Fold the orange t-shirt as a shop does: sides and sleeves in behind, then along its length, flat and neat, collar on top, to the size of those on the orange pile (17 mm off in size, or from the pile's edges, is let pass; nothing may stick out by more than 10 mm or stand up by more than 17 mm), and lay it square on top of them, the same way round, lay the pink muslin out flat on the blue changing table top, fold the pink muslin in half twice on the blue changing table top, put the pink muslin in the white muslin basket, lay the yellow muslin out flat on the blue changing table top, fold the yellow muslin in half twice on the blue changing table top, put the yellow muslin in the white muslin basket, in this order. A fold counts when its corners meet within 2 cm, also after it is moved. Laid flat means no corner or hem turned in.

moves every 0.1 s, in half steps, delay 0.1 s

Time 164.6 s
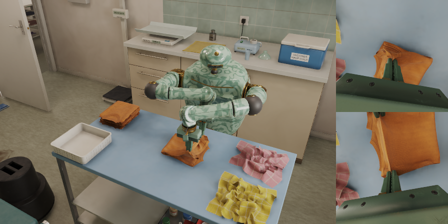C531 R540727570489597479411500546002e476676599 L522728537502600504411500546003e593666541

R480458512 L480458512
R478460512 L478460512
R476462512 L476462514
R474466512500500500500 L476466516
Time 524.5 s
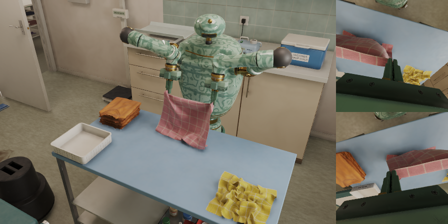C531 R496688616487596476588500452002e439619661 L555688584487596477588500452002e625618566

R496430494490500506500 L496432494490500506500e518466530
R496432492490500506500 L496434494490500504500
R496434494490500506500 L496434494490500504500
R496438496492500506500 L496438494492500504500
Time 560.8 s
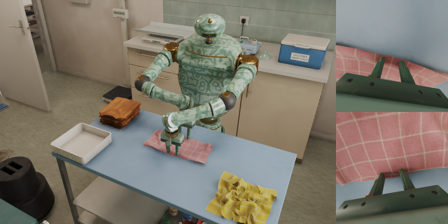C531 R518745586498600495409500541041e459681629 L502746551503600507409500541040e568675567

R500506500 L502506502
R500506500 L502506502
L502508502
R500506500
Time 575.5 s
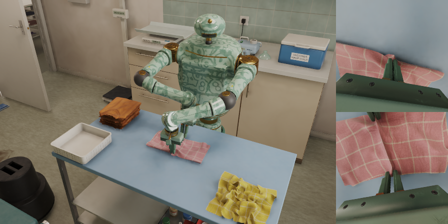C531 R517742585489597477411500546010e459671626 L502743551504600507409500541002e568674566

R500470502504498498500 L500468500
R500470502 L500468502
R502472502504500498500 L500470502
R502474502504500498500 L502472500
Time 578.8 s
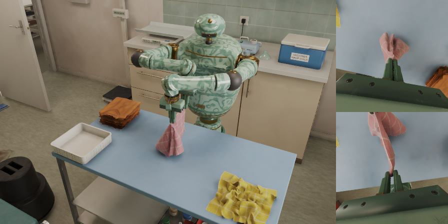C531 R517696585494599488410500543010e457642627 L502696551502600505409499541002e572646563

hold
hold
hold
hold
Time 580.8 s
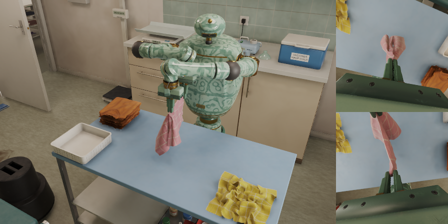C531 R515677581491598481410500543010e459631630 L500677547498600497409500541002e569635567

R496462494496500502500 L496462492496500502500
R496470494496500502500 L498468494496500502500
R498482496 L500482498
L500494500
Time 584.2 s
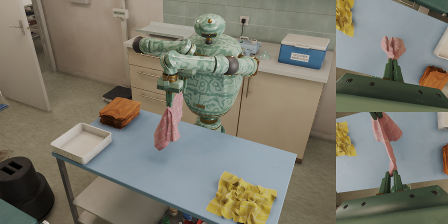C531 R514670579490597478410500543010e460625632 L499670545497600494409500541002e568630570

R492500498500490502500 L504500494500490502500
R488502498500486502506 L506500490498486502500
R486502498500484502505 L508502490498484502500
R486502498498484504500 L508502490498484502500
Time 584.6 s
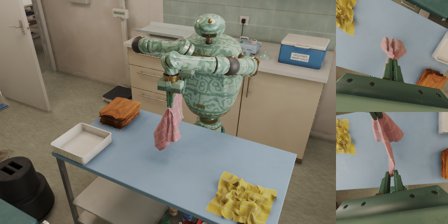C531 R512670578490597477407499536010e459625633 L500670543497600493406499534002e569630570

R484502496498484504505 L508502490500484504500
R482502494498482504500 L510500488500480504500
R482502494500480504504 L510502488498480504500
R482502494498478504500 L508502488498478504500
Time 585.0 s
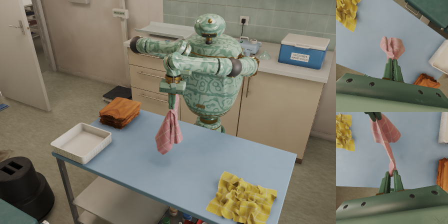C531 R508671577490596475403496523010e456626635 L501671541495600492402497521002e571631568

R480500494498478504500 L508502488498478504500e510510490
R478502492498476504500 L510502490498476504500e512510488
R478502490498474504500 L510502490498476504500e514510492
R478504490498474504500 L510502488498474504500
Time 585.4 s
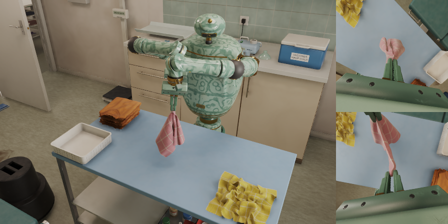C531 R504672575492596472400494506010e453626637 L503672538493599489400494504002e574633566

R478504490498474504500 L510504490498474504500
R478502488498474506500 L508504492498474504500
R478502486498474506500 L508504494500474504500
R478504486498472506500 L508504494500472506500
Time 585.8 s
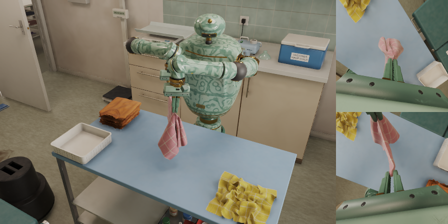C531 R499673573495595470401490486009e450628639 L505673536493599486402491485002e576634564

R478504484498472504500 L506504494498472506500
R478504484500474506500 L504502496498474506500
R478504484500474508500 L504502498500474508500
R480504482500474508500 L506504500502474508500
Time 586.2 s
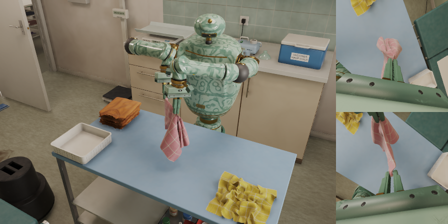C531 R494674569497595469407486467009e448629640 L506673535491598484407486466002e579636563

R480504482500474508500 L508504500502474508500
R480504482500474508504 L506504500502474508500
R478504482500474508500 L506504500502474508500
R480504482500474508500 L506504500502476508500
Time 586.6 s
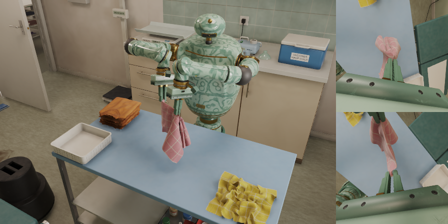C531 R489675565498595469416481449003e448630640 L507675535488598483416481448002e582638561

R480502482500476508497 L504504502502476508500
R482502484500476508500 L504504502500476506500
R482504484500478508500 L506502502500478506500
R482504484500478506500 L506502502502478506500
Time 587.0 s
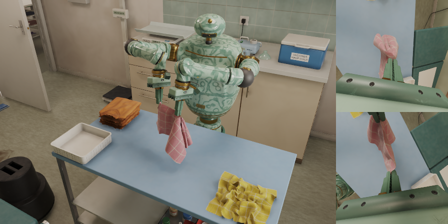C531 R485676560498595469429476433002e448630640 L508676535485597481430476433002e585641559

R484502484500480506500 L506504502502480506500
R484502486500480506504 L504504502500482506500
R486502486500482506500 L504502504500482506500
R488502488500484506500 L504502506500484506500
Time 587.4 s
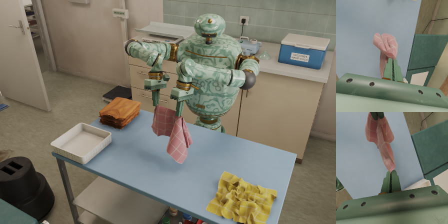C531 R481677557499595469440474424002e448631639 L509677535484597480439474425002e586642558

R488502488500484506500 L504502504502486504500
R488502488500486504500 L504502502502486504500
R490502490500488504500 L502502504500488504500
L502500504500492502500
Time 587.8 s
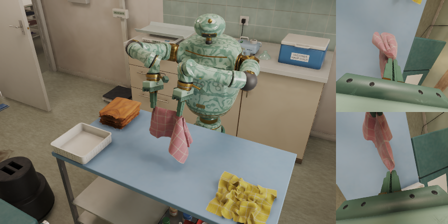C531 R479677555499595469449473418002e449631638 L510677535483596479449473418002e588643558

hold
hold
hold
hold
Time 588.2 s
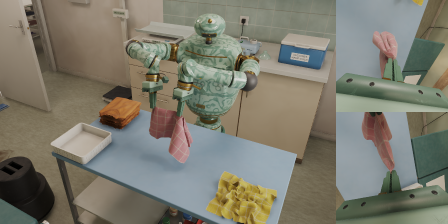C531 R478678554498595469451472417002e450632637 L510677536483596479451473417002e588644557

hold
hold
hold
hold
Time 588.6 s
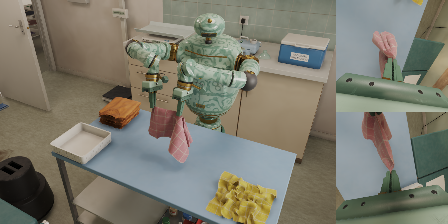C531 R478678554498595469451472417002e450632637 L510677536483596479451473417002e588644557

hold
hold
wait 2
R502508506 L504508504
R504518510 L506518510
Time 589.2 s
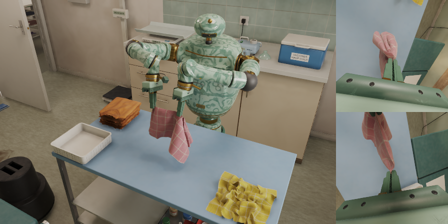C531 R479678554498595469451472417002e449632638 L510677536483596479451473417002e588644557

R506524514 L506526514
R508526516500500498500 L508528516
R510528518 L510528516500502502500
R512530520 L512530518
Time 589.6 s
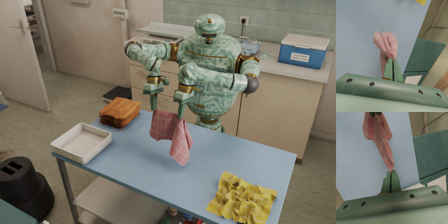C531 R480682557499595469451472417002e447634639 L511682538483596478451473417002e590647556

R512530522502500500500 L512530522
R514532526 L514532526502500498500
R514532528502498498500 L516532528
R516534530502498498500 L516534530502500498500
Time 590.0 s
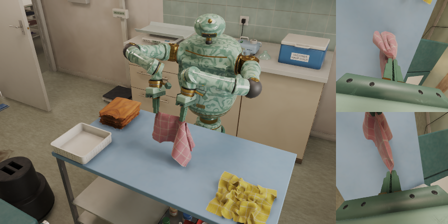C531 R482689561499595470451473417002e445637640 L513689542482596479450473418002e594652555

R518534534504500498500 L518534532502500498500
R520536536 L520536534
R520536536 L520536536502500498500
R520536536502500498500 L520538536504500498500e514534500
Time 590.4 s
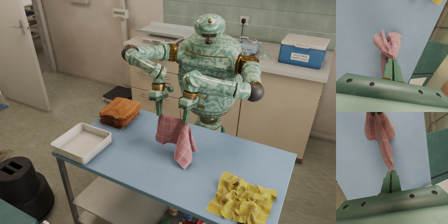C531 R486697568500596471451475417002e442640642 L517697549483596480450474417002e597657554

R520538536504500498500 L520538536504500498500
R520542536506500498500 L520540534504500498500
R520540534 L520540534504500498500
R518540534504500498500 L518542534506500498500
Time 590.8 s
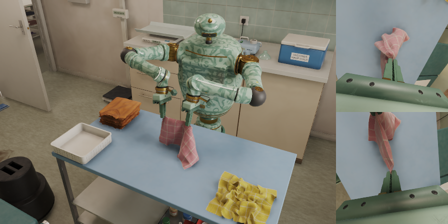C531 R490706576502597474450478416002e440645643 L522706557484597483450477417002e601665555

R518538534506500496500 L518540534506500496500
R518540534 L518540534
R518540534504500498500 L518540532504500498500
R518538532504500498500 L518538530504498498500
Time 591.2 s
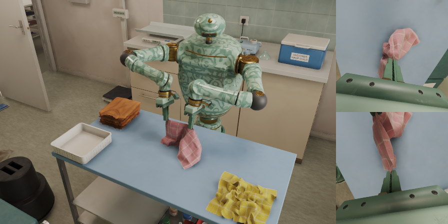C531 R494714582503597476450481416002e439649644 L525714564486598486449480416002e602669555

R518536532506500498500 L518538532506500496500
R516534530504500498500 L516536530
R516534528504498498500 L516534528504500498500
R514532528504500498500 L516532528504500498500
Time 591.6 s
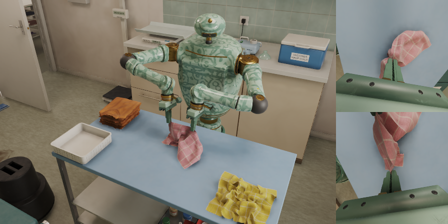C531 R497722589505598479449485415002e438653644 L528722570488599489449484416002e604674556

R514528524504500498500 L514530524504500498500
R514528524504500498500 L512528524504500498500
R512526522504500498500 L512526520
R510524520 L512524520502500498500
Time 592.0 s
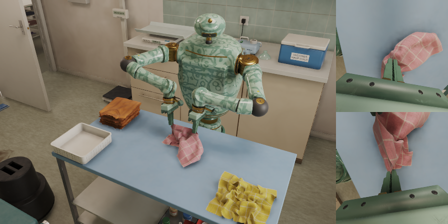C531 R500729594506598482449488415002e438657644 L531729575489599491449487415002e606679557

R510522518502500498500 L510520518502500498500
R508518516 L508518516502500498500
R506510510
L502502504
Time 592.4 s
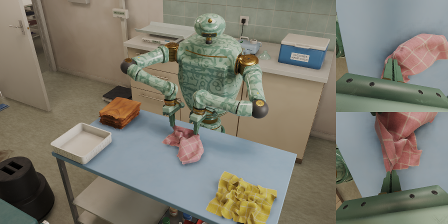C531 R502734598507598484449490414002e438661644 L534734579490599493449489415002e607682558

hold
hold
R502506506502500500500 L502506504502498500500
R504512510 L506512510
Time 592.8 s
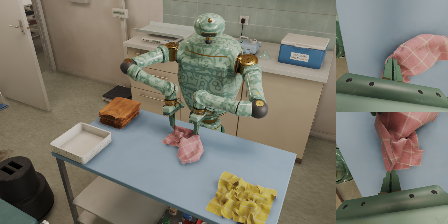C531 R503734599507598484449490414002e439661644 L534735580490599493449489415002e607683558

R506518514502500498500 L508516516504500498500
R508520516504500498500 L510518520504500498500
R510520520504500498500 L510518520504500498500
R512520522504500498500 L512518522504500498500
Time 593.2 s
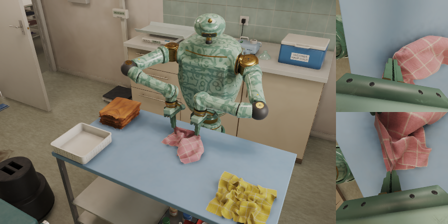C531 R504738601508599486449492414002e439663644 L535738583492600496449492414002e607685559

R512516522504500498500 L514516524504500498500
R512514522504500498500 L514514524504498498500
R512510520504500498500 L510512520504500498500
R510508518504500498518 L508508516504500498518
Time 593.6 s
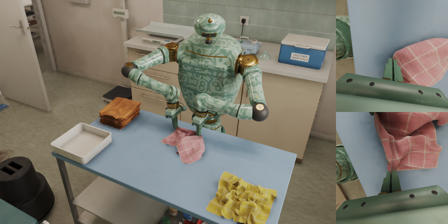C531 R506741606510599489449495414002e439666644 L538742587493600499450495414002e609688560

L504504510
hold
hold
hold
hold
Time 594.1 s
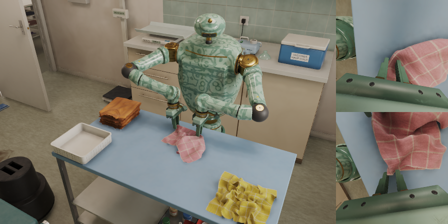C531 R507742607510599490449497414020e439667644 L539743589494600500449497414020e609689561

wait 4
R500498502500500500514 L502496500500500500514
R500488502 L502488500
R502480502 L502480502
R502484502 L500484502
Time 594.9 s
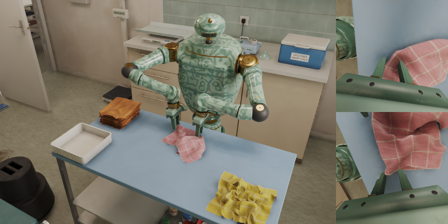C531 R507741608510599490449497414034e439667644 L539742589494600500449497414034e609688561

L500492500
hold
hold
hold
R500498500
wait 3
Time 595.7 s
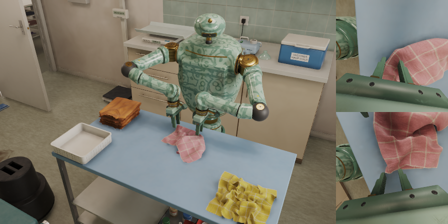C531 R507739608510599490449497414034e439666644 L539740589494600500449497414034e609687560

R496482496504496506500 L498474488500514496500
R492466492508492510500 L494450474500530492500
R490462490512492512500 L492448466498536492500
R488470490512492512500 L492464466498534492500
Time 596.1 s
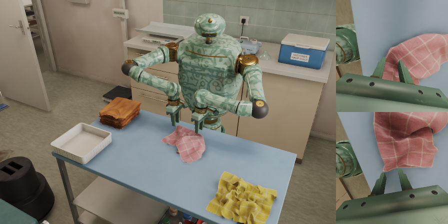C531 R506734606505600496453499412034e441660641 L538732584498600500435499424034e606680557

R488480488508488510500 L492480464500534496500
R486490484504486506500 L490488464500536498500
R486496480502484502500 L490492464500536500500
R484498478500482500500 L488494462500536502500
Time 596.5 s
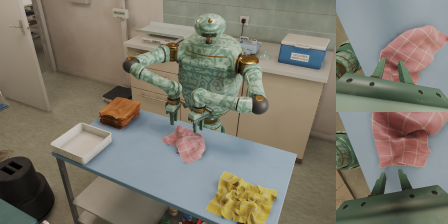C531 R503731603500600500460500408034e443656639 L536729578500600500420501440034e605675556

R484500476498482500500 L488494462500536502500
R484498474500480500500 L488494460498536500500
R484498474500480500500 L486494462498536500500
R482498472498482500500 L486496462500536500500
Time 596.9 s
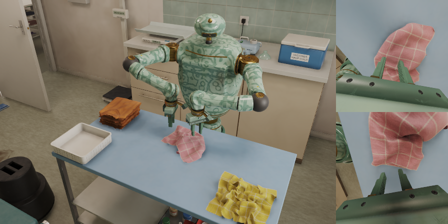C531 R500731598500600500474500404034e443655638 L533728569500600500407500464034e604670555

R484498470498482500500 L486496460500536500500
R484498470500482500500 L484498458500536502500
R486500472500482500500 L484498458500536502500
R486500474500482502500 L482498458500536502500
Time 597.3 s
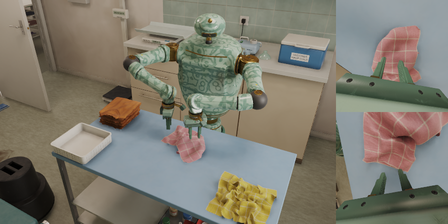C531 R496731591500600500487500401034e444653637 L530728560500600501400500490034e602667555

R486500474500482502500 L482496458498536500500
R486504472498480500500 L480498454498536500500
R486510470498482500500 L478506448500534500500
R488516472500482500500 L474514442500536502500
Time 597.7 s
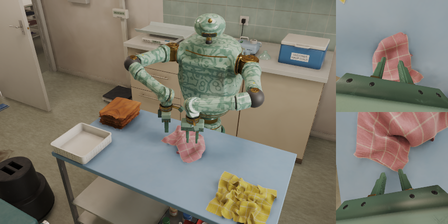C531 R493732585500600500501500400034e446653636 L526728550501600500401501517034e598664555

R492520476500482500500 L474526444498536502500
R494524484500482500500 L474536450498534502500
R496532492498488500500 L482552468498528500500
R498536498 L492560486498518500500
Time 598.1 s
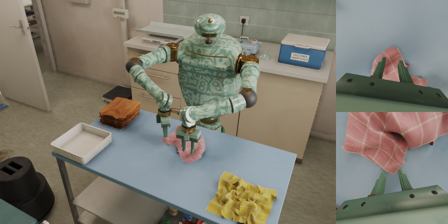C531 R491738581500600500515500401034e448656633 L520736538501600500410500543034e589667557

R500524502 L498542496
L502514500500502502500
hold
hold
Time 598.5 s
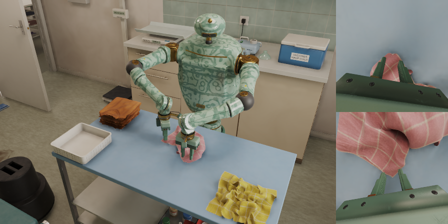C531 R491741581500600500515500401034e448658633 L520741538500600500411500546034e588670558

R500500500
hold
R502504502 L498504500
R504512502502500500500 L498510500498500500500
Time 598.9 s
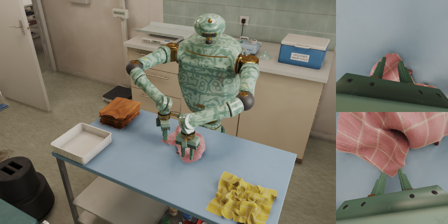C531 R491741581500600500515500401034e448659633 L520741538500600500411500546034e588670558

R502516502 L498516500
R500516502 L500516500
R500510500 L500510502
R502506500 L500506502
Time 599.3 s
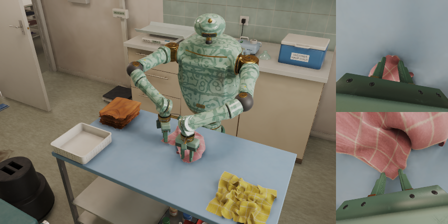C531 R491745581500600501515501401034e449661632 L520745538500600500411500546034e587672558

R502504502
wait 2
R500498500
hold
R500500500 L500500500
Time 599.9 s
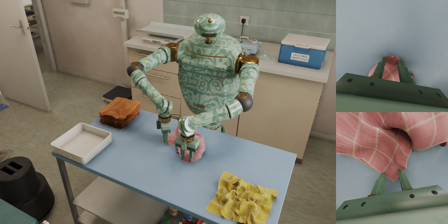C531 R491745581500600500515500401034e449661632 L520745538500600500411500546034e587672558

R500502500 L500504500
R500506502 L500506502
R502506502 L500506502
R500506502 L500506500
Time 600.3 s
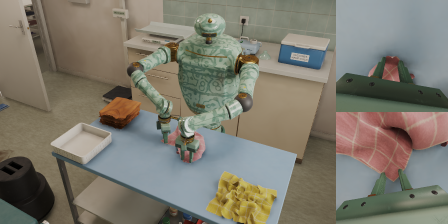C531 R492746581500600500515500401034e449662632 L520746538500600499411500546034e587673558

L500508500
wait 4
L502506500
hold
hold
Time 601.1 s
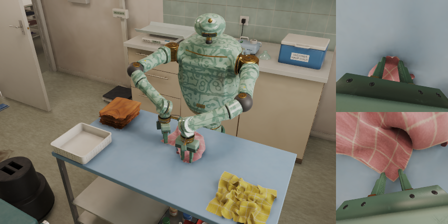C531 R491746581500600501515501401034e449662632 L520746538500600499411500546034e587673559

hold
R500506500502500502500
L500506500500500498500
hold
hold
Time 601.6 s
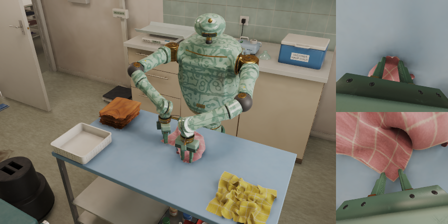C531 R491746581499600501515502401034e450662632 L520746538501600499411501546034e586673559

R500504502
L502508500
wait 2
R500506502500500500494 L502506500500500500495
hold
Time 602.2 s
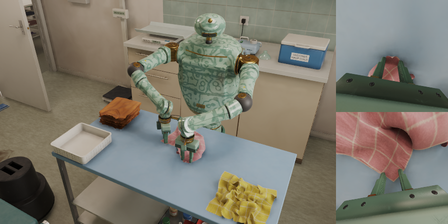C531 R492746581499600501515501401029e450662632 L520746538500600499411501546029e586673559

R500506500
L500508500
R500506500500500500495 L500508500500500500494
hold
L502506500
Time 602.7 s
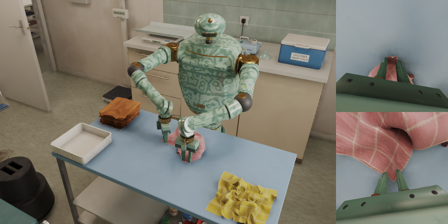C531 R492746581500600501515501401024e450662632 L520746538500600499411501546024e586673559

hold
R500506500500502500494 L502508500500500498495
hold
L502506500
